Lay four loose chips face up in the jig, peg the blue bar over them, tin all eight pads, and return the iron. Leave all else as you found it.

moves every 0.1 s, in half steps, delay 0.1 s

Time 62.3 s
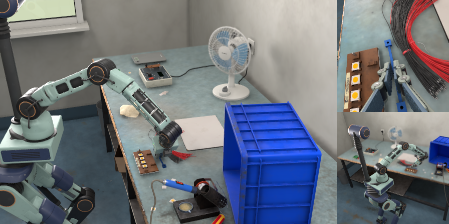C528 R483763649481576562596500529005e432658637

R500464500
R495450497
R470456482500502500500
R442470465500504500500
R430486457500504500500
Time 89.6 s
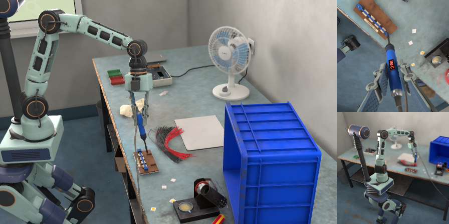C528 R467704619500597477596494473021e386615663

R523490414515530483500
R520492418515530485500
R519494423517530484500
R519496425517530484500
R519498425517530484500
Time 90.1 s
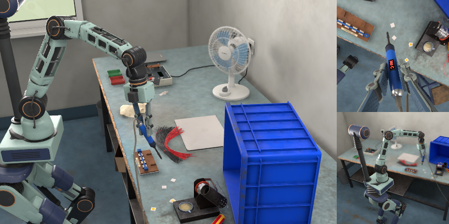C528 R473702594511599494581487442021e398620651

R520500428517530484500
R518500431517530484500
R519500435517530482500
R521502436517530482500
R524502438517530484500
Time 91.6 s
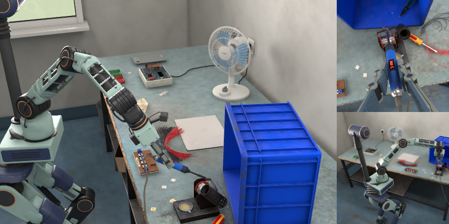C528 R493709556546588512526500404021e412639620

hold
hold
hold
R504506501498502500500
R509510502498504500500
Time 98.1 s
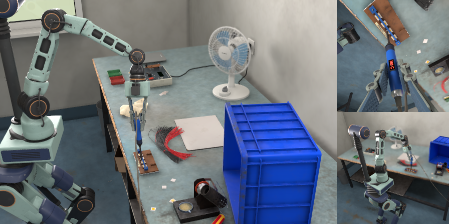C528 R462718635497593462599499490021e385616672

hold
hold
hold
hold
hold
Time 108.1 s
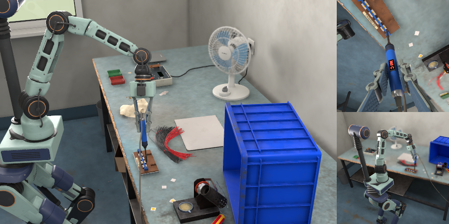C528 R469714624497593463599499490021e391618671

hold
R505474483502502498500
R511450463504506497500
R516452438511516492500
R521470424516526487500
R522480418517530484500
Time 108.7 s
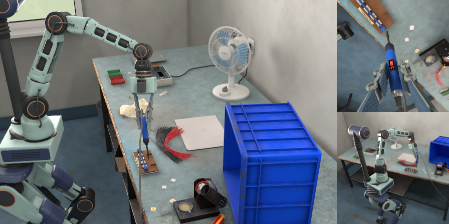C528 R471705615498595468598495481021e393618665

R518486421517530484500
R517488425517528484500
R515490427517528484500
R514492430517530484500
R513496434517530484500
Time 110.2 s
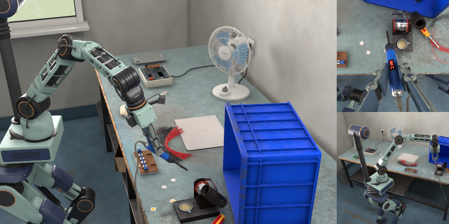C528 R483702564530595507546492412021e409632629

R528512466516526487500
R534522475512520489500
R532526489507512492500
R526528499
R515518505
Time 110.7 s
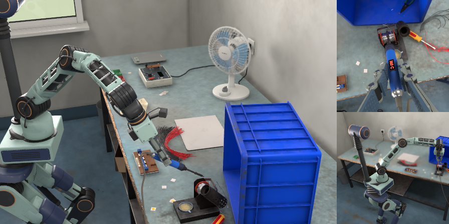C528 R491707556543590511526500403021e412639620

hold
hold
hold
hold
hold
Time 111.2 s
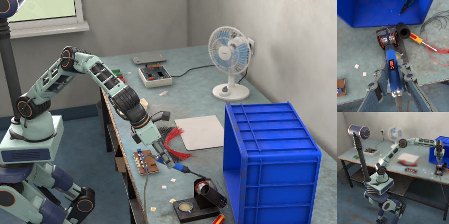C528 R493709557543590511526499403021e412639621

hold
hold
hold
hold
R504504499500502500500
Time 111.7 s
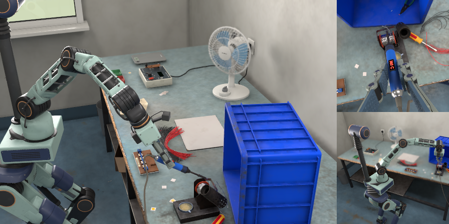C528 R493709557543590511526499403021e412639621

R508510500
R511512502
R509508502
R506502501
hold
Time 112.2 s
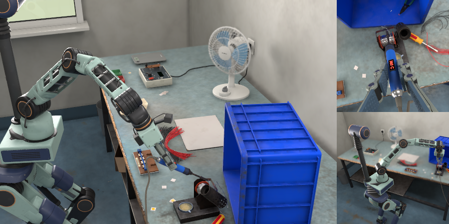C528 R495711557543590511525500403021e414641621

R500500498
hold
hold
hold
R481476496498500502500
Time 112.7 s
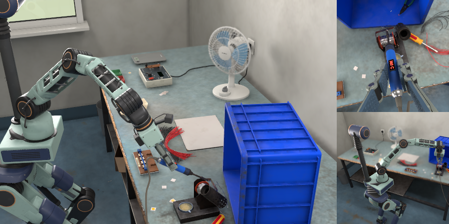C528 R495711557543590511525499403021e414641620

R464456495498498502500
R458456513493488506500
R461474531486478513500
R470486543483472516500
R475492546483472516500
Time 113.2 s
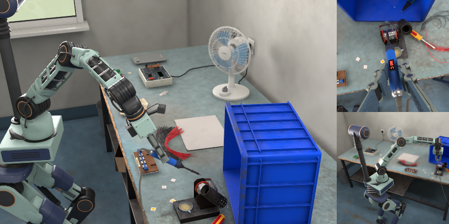C528 R486703560537593508536494407021e409633627

R481494547483472516500
R484494548483472516500
R484496548483472516500
R484496550483472516500e496484550
R485496554483472518500
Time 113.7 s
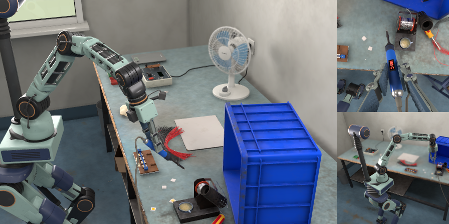C528 R481702573522598500561487422021e407627640

R486496558483472516500
R486498558483472516500
R486500558483474516500
R488502562483474516500
R487502566483472516500
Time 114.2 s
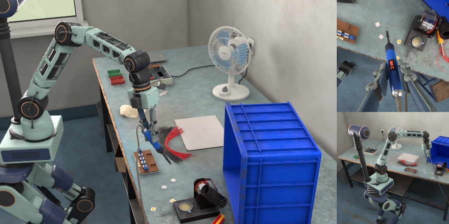C528 R477701589509599488580486442021e402622653

R486502568483472516500
R484504569483472516500
R482506571483472516500
R483508573482474514500
R481510577483474516500
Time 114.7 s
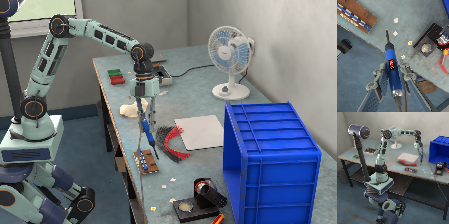C528 R473703608501596473594491468021e393618664

R479514578485474515500
R481528567486478513500
R485538554490482510500
R490542533493490508500
R495536513498496502500
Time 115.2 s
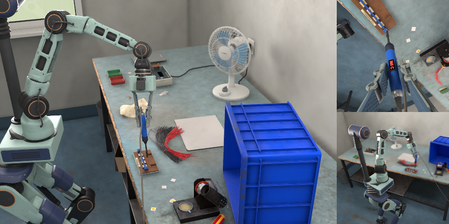C528 R469710625497592460599499489021e390618672

R498522502
hold
hold
hold
hold
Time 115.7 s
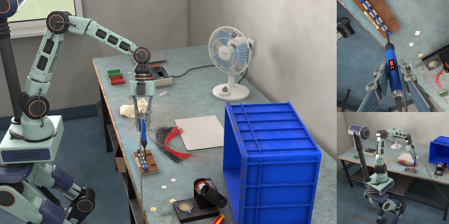C528 R468714626497592460600499490021e390618672

hold
hold
R500500500
R502506500
R502514498
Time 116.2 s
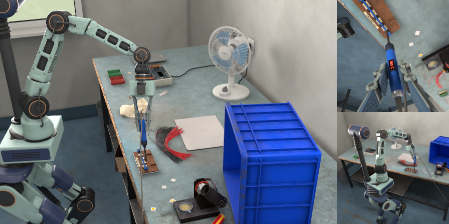C528 R468714626497592460600499490021e390618672

R502518498
R500518500
R498514500
R500508500
hold
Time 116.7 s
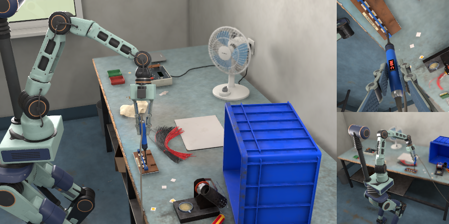C528 R468718626497592460600499490021e392619673

R500500500
hold
hold
R500500500498500500500
hold
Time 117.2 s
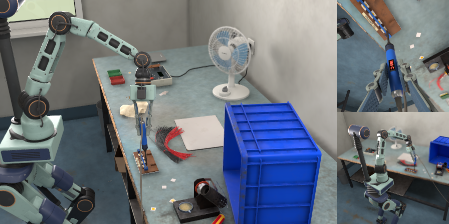C528 R468718626497592460600499490021e392619673

R500502500
hold
hold
hold
hold
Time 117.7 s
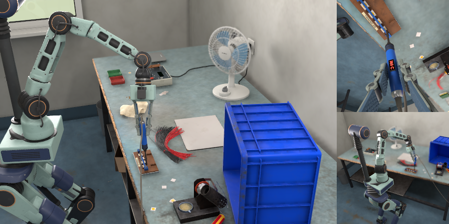C528 R468718625497591460600499490021e392619673

hold
hold
hold
hold
R500500500
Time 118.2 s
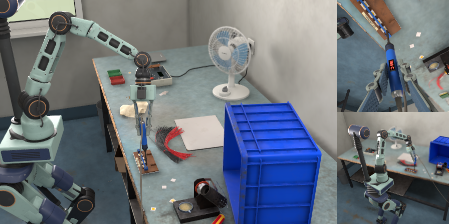C528 R468718625497591460600499490021e392619673

R500490500
R500478500
R501474496
R501480494
R501490496
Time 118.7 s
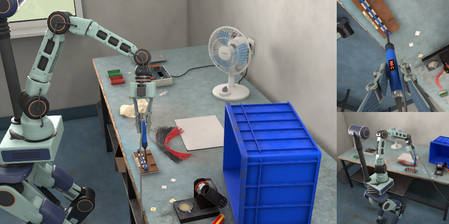C528 R468715625497591460600499490021e391618672

hold
hold
R505476483502502498500
R508454461505506497500
R509456435512516491500
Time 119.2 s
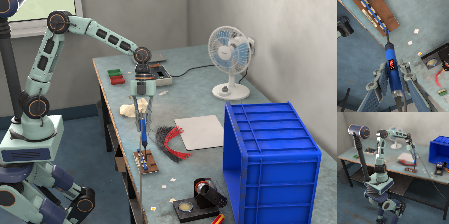C528 R469710622497592461599498489021e391618670

R511472416516524487500
R510484410517526484500
R510490412519526484500
R507494417519526482500
R506496419517526482500
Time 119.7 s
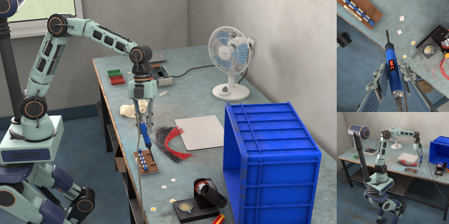C528 R472704600502597477594490466021e396619658

R504498423517526484500
R505502425519526484500
R504504430519526484500
R502502432517526484500
R503504434517528484500
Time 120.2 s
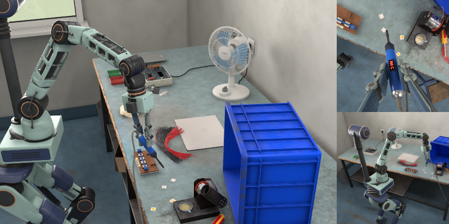C528 R473705580513599493580485442021e402623645

R503506436519528482500
R502508440519526482500
R504508440519526484500
R504510442519528484500
R505512446519528484500
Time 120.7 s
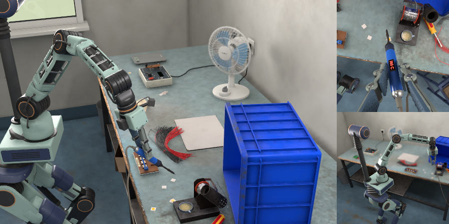C528 R474707563527596506560488421021e405629630

R507510447517528484500
R510512449517526484500
R511512453519526484500
R514512452519526484500
R521512453513522485500
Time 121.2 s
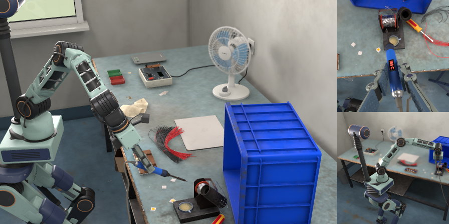C528 R476710549544589513536496407021e406636616

R527514455510516490500
R529512463507510494500
R527512472
R515506485
R505500495498500498500
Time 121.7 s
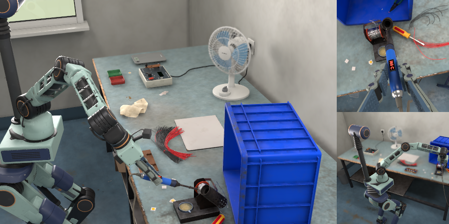C528 R482713539550585515526501404021e408645607

hold
hold
hold
hold
R498500500
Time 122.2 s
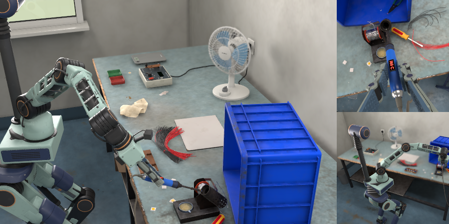C528 R483713539551585514526500404021e408645607

hold
hold
hold
R515508505500502500500
R531516510498502502500
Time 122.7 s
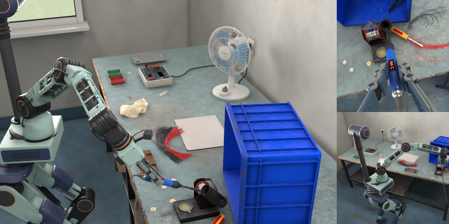C528 R483714539551585514526500403021e409645607

R542524514498502502500
R542524514
R541524512
R539524510
R531520510
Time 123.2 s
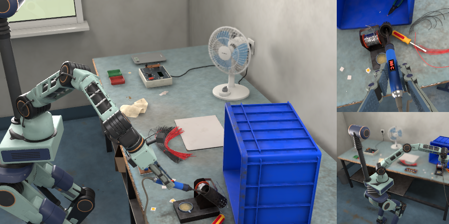C528 R494720542550585513525500403021e414651608

R522514506
R515508505
R513508503
hold
hold
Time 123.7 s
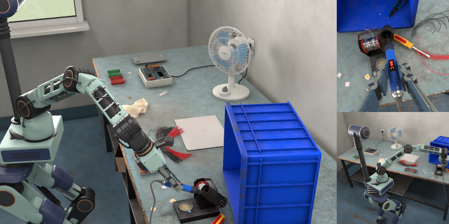C528 R499723543550585513525500403021e416654607

hold
hold
R502502502500500500524
hold
hold
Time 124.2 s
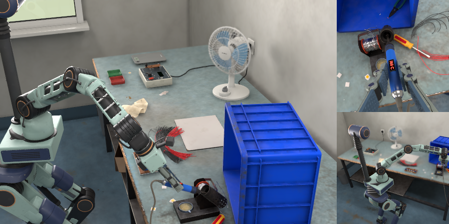C528 R499723544550585513525500403028e416654607

hold
hold
hold
R498492498500500500524
R495466497
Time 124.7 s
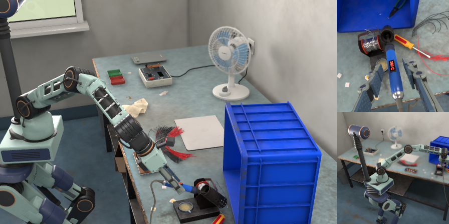C528 R499724544550585513525500403045e416654607

R491434498
R492412500
R496408501
R500426500
R500452500
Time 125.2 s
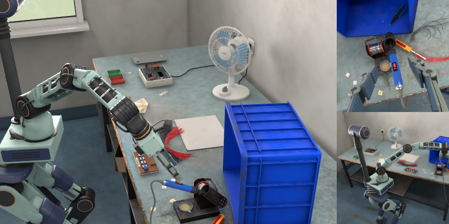C528 R498704543550585513525500403069e412651606

R500480500
R500494500
hold
hold
hold
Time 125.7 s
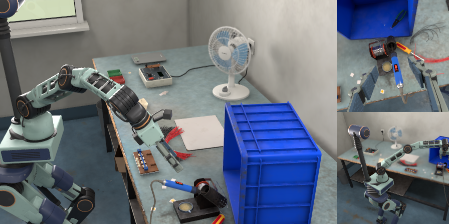C528 R498699543550585513525500403069e412651605

hold
hold
hold
hold
hold
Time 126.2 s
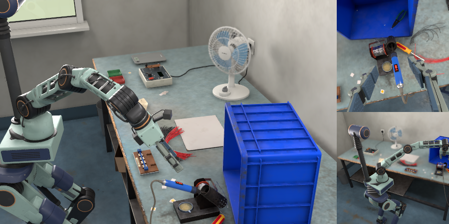C528 R498699543550585513525500403069e412651605

hold
hold
hold
hold
hold
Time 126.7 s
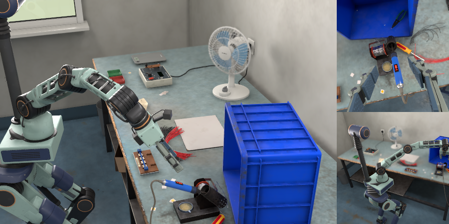C528 R498699543550585513525500403069e412651605

done
